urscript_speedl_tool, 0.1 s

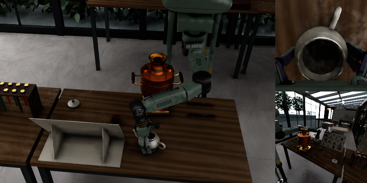R 59 1214 1034, 25 97 -5, -18 0 -98, 120. Base. Camera 1243, 0 64 77, 100 0 0

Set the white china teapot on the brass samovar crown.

speedl(in_tool([0.000, 0.000, 0.000, 0.00, 0.00, 0.00]), a=5)
rq_move(40)
set_base([0.000, 0.000, 0.00])
